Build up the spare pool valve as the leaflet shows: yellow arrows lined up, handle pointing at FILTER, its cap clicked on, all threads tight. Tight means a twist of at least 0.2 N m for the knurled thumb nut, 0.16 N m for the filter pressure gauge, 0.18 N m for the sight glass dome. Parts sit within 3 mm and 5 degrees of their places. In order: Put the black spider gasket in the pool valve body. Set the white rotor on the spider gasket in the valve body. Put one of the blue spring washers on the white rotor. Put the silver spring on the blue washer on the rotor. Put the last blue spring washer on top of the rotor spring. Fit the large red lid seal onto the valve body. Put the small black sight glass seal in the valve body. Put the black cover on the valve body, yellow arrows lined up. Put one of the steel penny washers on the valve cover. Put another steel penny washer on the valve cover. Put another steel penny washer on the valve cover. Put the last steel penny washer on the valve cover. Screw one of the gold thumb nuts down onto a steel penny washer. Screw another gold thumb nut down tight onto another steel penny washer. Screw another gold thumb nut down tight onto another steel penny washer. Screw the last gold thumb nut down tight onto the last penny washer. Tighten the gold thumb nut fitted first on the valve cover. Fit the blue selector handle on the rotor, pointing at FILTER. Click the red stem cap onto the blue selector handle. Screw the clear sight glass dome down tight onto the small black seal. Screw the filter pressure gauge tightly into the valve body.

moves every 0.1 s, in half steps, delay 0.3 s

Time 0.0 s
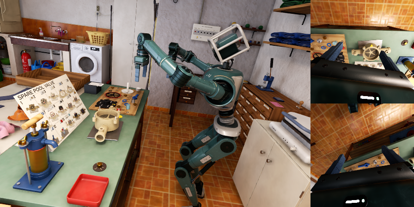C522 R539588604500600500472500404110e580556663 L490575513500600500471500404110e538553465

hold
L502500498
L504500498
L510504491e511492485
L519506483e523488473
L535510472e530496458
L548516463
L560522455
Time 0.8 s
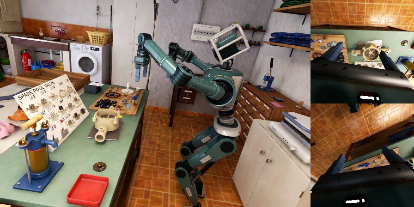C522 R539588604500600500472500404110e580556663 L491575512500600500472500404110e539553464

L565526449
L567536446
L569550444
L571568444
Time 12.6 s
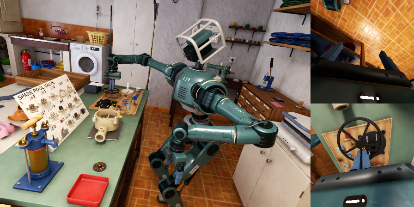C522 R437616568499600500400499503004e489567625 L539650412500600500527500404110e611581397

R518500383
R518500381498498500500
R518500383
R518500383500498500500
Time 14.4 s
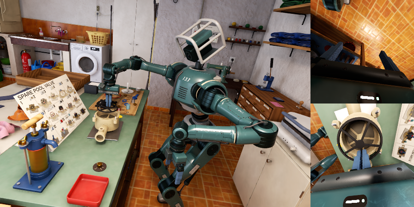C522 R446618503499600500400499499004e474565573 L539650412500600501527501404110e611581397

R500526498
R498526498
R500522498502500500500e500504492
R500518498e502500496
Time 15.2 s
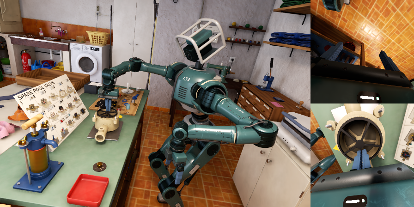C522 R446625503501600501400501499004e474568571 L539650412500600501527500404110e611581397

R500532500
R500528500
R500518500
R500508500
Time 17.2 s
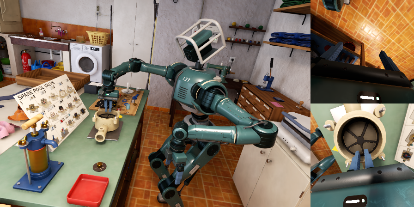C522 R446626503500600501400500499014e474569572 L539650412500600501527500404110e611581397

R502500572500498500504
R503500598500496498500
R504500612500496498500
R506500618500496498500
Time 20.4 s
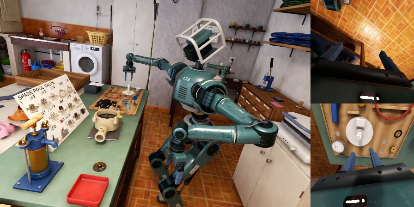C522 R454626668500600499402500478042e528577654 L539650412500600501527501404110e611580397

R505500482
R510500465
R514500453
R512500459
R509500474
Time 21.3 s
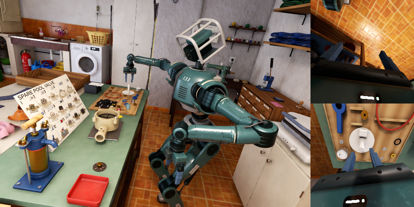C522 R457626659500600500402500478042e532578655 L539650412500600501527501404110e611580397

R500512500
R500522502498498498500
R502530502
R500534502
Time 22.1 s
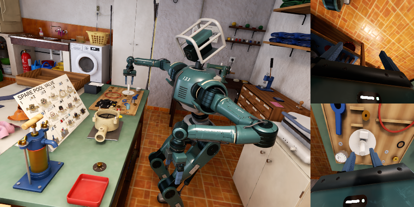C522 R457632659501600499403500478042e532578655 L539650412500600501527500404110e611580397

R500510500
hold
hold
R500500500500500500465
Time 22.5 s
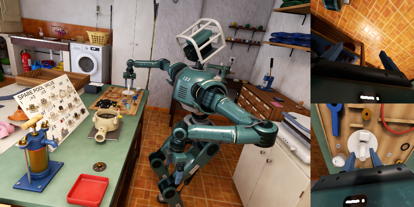C522 R457638659501600499403500477042e532578655 L539650412500600501527500404110e611580397

hold
hold
hold
hold
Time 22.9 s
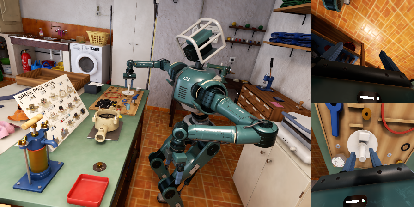C522 R457638659501600499403500478036e532578655 L539650412500600501527501404110e611580397

hold
hold
hold
R500496500
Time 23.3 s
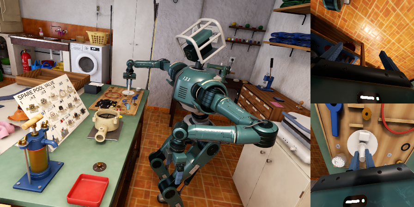C522 R457638659500600499403500478017e532578655 L539650412500600501527501404110e611580397

R500490500
R498470500
R498450500
R498432496500502502500
R499422490500506500500
R498416468500516500500
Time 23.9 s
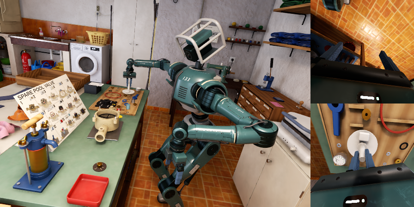C522 R457634659500600499403500477017e532578655 L539650412500600500527500404110e611580397

R495416442500530500500
R494424414500544500500
R495434396500554500500
R494454384500560498500
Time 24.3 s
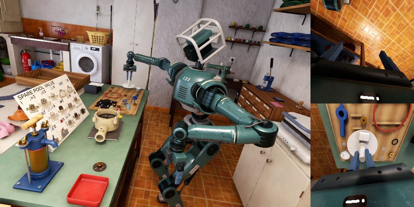C522 R457618654500600499401500486017e531577655 L539650412500600500527500404110e611580397

R494474380498564498500
R494490378498564500500
R496498378500564500500e455488478
R496500378500564500500e449484473
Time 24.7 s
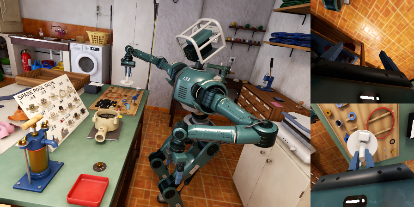C522 R455606632500600500403500525017e525576653 L539650412500600500527500404110e611580397

R494500378498566500500e444484467
R494500380498566500500e440486461
R494498382500564498500
R494500380500564500500
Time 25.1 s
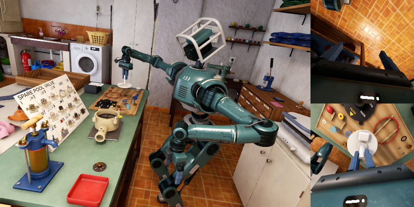C522 R453605603500600500429500570017e511573646 L539650412500600501527500404110e611580397

R494500380500564500500
R494500378498564500500
R494500378498566500500e440480427
R494502380500566500500
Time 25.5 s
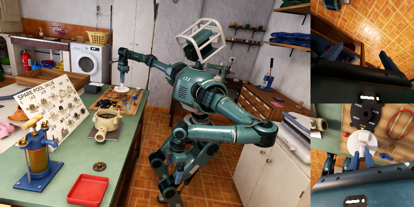C522 R452605582500600500462500593017e501570638 L539650412500600500527500404110e611580397

R494500382500564500500
R494502380500564500500
R494502382500564500500
R494502380500564502500
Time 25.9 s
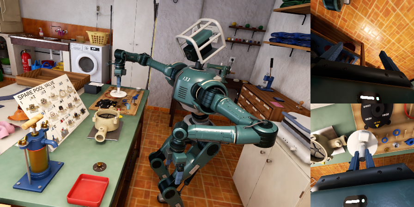C522 R450606556500600500509500600017e487567623 L539650412500600500527500404110e611581397

R492500380500564502500
R492500380500564500500
R494502382498564500500
R494502388498560502500
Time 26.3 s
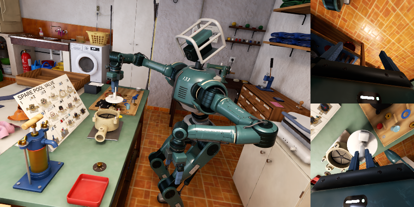C522 R448606530500600500552500585017e477564602 L539650412500600500527500404110e611580397

R493502396500556502500
R494500420500542502500
R497500448498528502500
R497500476498516500500
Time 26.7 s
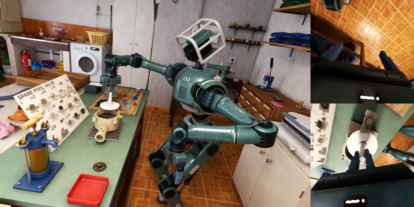C522 R447607506500600500584500554017e474563578 L539650412500600500527500404110e611580397

R498500492
hold
hold
hold
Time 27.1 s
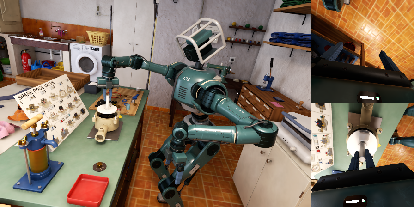C522 R446607496500600500593500537017e476562564 L539650412500600500527500404110e611580397

hold
R500502500
R500504500
R500512500
R500518502
R500518502
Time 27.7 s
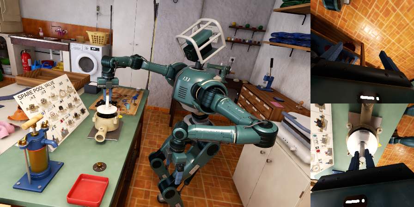C522 R446607496500600500593500538017e476562565 L539650412500600501527501404110e611580397

R500516500
R502516500
R502518500
R500524500500500498500
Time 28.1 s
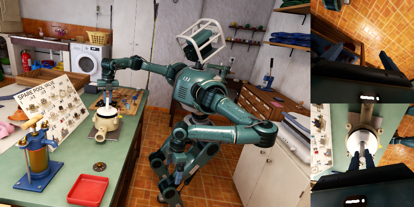C522 R446610496500600500593500537017e476564565 L539650412500600501527500404110e611580397

R500530500
R500530500
R500526500
R500518500
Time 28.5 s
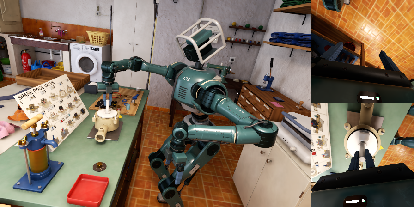C522 R446615496500600500593500537017e475566565 L539650412500600501527501404110e611580397

R500508500
hold
hold
R500502500500500500510
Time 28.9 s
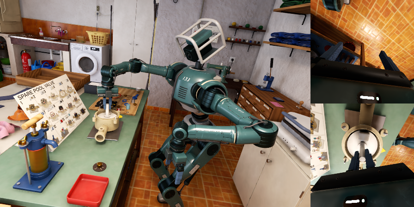C522 R446620496501600500593499537017e475569566 L539650412500600501527500404110e611580397

hold
R500502500
hold
R500498500
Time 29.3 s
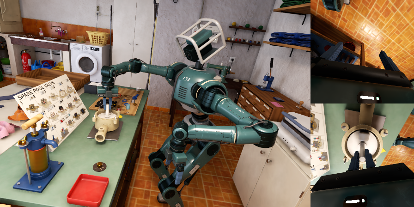C522 R446620496501600500593500537022e475569565 L539650412500600501527501404110e611580397

R500492500
R500480500
R500464500
R500454500
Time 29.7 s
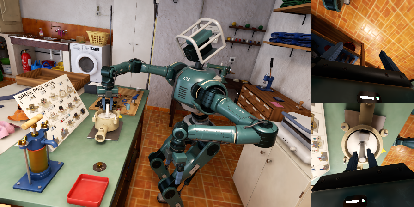C522 R446620496501600500593499537027e475569566 L539650412500600501527500404110e611580397

R500450500
R500458502
R500474504
R503490518502502500500
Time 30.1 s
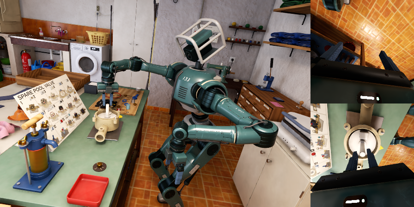C522 R446613496501600500593499537027e475566565 L539650412500600501527500404110e611580397

R506496538504504500500e496490536
R511500566504506500504e493488564
R515500591506508502500
R518500607506508502504
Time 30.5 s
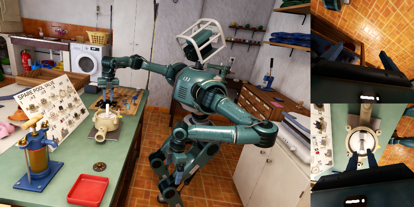C522 R447608499501600501593499537027e476563566 L539650412500600501527501404110e611580397

R518500613508510500500
R518500617508510500500
R520500615508510500500
R520504615508510502505
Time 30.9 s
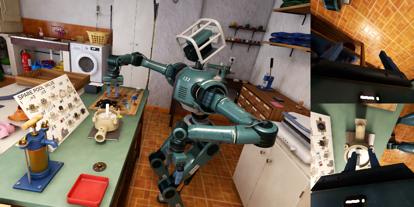C522 R450608518499600504595499532034e475561583 L539650412500600501527501404110e611580397

R520512617508510502500
R518524619508510502503
R518540617508510502500
R520556615508510500500
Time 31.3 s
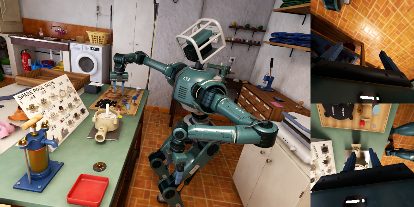C522 R454608542498600510597499524039e479561605 L539650412500600501527501404110e611580397

R520566615508510502500
R518570611508508502505
R517570601506508502500
R514572583506508502500
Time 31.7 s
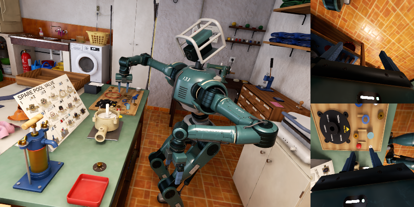C522 R458618567498599515599499517042e488566625 L539650412500600501527501404110e611580397

R511570556
R506564532502502500500
R503554514e506508504
R500538504e496504496
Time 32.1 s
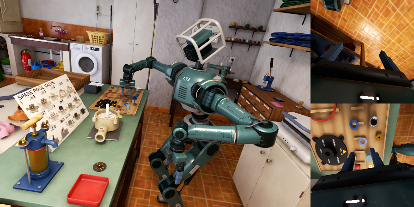C522 R462635587498598520599500511047e503575640 L539650412500600501527501404110e611580397

R500520498e496500496
R500508498
hold
hold
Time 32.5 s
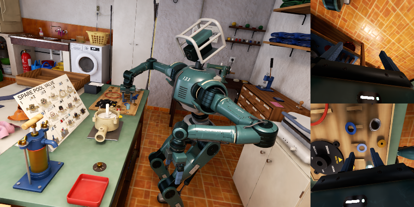C522 R462643589498598520599500511047e503576641 L539650412500600501527501404110e611580397

hold
R500504502500498500500
R498510504500496500500
R498522506498492500500
R498530506498490500500
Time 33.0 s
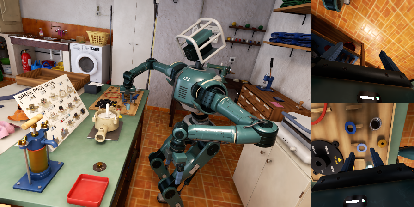C522 R462644589498598520599500511047e503576641 L539650412500600501527501404110e611580397

R498530506498492500500
R498526506
R498518504
R500510502
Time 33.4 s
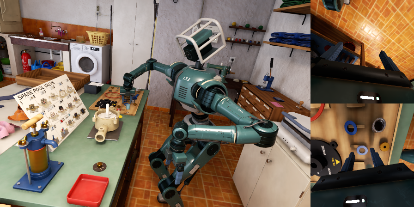C522 R462648590497598519599500517047e504577641 L539650412500600501527500404110e611580397

R500504500
R500502500
R500500500500500500497
R500500500
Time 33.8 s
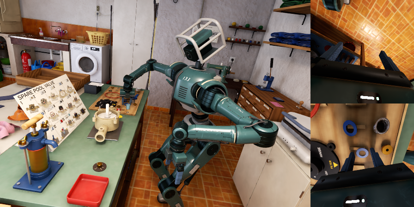C522 R462652591497598519599500517047e504578641 L539650412500600501527501404110e611580397

R500500500500500500497
hold
R500500500500500500497
hold
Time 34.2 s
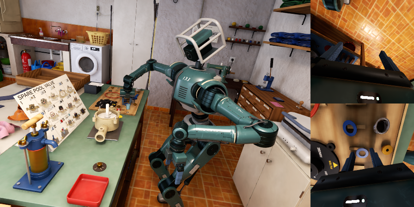C522 R462652591497598519599500517041e504578641 L539650412500600501527501404110e611580397

R500500500500500500497
hold
R500500500500500500497
hold
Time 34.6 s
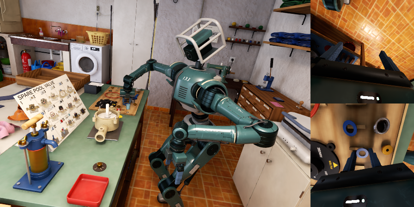C522 R462652591497598519599500517036e504578641 L539650412500600501527501404110e611580397

R500500500500500500497
R500500500500500500497
hold
R500500500500500500497
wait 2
R500496500
R500488500
R500470500
R500452500
R498434492500494500500
R497422480500484496500
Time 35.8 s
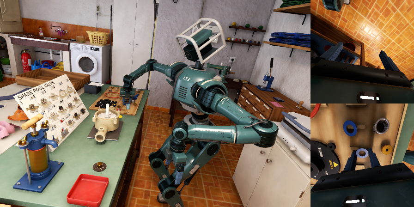C522 R462651591497598519598500517035e504578641 L539650412500600501527500404110e611580397

R492416458500466492500
R489416434499448488500e456464460
R486416415499432484500e441458441
R485416403499422482500
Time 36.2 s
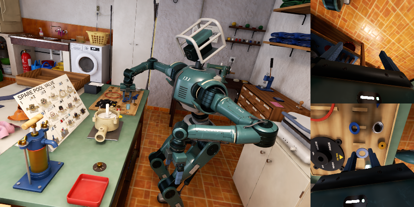C522 R461638589496598518597499522035e504576642 L539650412500600500527500404110e611580397

R485424399497420482500
R485432397497418484500
R485452397495418484500
R485470397495418484500
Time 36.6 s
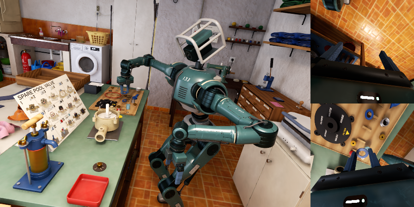C522 R459620572499599516577490564035e493568631 L539650412500600500527500404110e611580397

R483486397493416484500
R483496395493416486500
R485502395491416486500
R485502395491416488500
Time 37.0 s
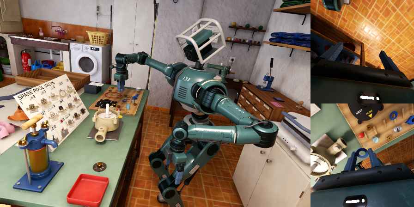C522 R455609551503599514526486596035e482563612 L539650412500600500527500404110e611580397

R483502397489416489500
R483502397489416489500
R483502397490418491500
R483500401490420493500
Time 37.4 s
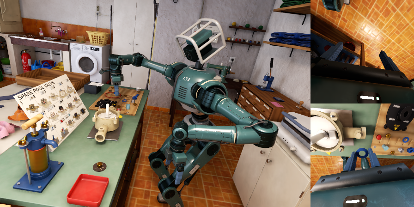C522 R452608529506599511465492593035e475564592 L539650412500600500527500404110e611580397

R484500413490430493500
R486500431492442494500
R490502454494462498500
R495500476496482500500
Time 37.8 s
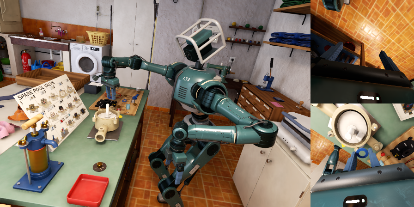C522 R448608507509599508418503557035e475565570 L539650412500600500527500404110e611580397

R496500492498494500500
hold
hold
hold
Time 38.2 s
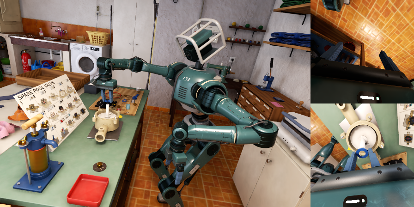C522 R446608496510599506405508530035e477565558 L539650412500600500527500404110e611580397

hold
R500502500
R500506500
R500512500502500500500
R500514500504500500500
R502514498504500500500
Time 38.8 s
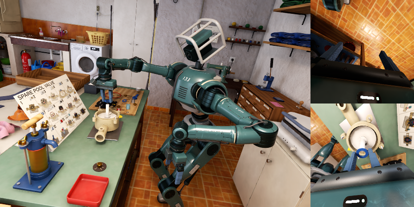C522 R446608496510599506405508530035e477565558 L539650412500600501527501404110e611580397

R500514500
R500520500502500502500
R500526500
R500534500
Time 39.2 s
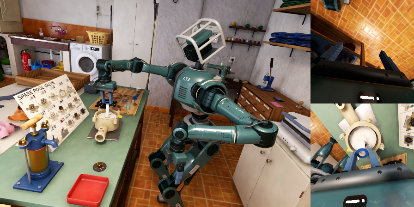C522 R446611496510599508405507530035e477567557 L539650412500600501527501404110e611580397

R500538502
R500540502
R500542500
R500542500
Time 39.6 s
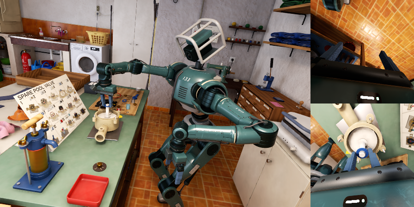C522 R446616496509599509405506530035e477569557 L539650412500600501527501404110e611580397

R500540500
R500536500
R500530500
R500520500
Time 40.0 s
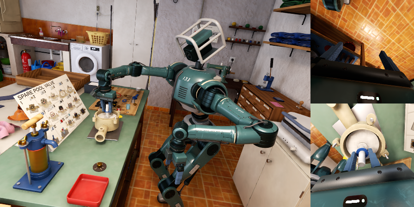C522 R446625496509599509405506530035e476573558 L539650412500600501527501404110e611580397

R500510500
hold
hold
R500504500500500498510
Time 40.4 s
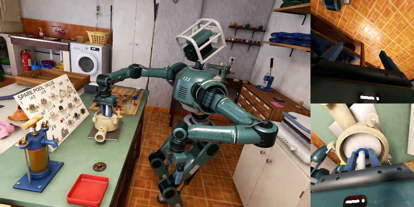C522 R446631496509599509405506530035e476577558 L539650412500600501527501404110e611580397

hold
hold
hold
hold
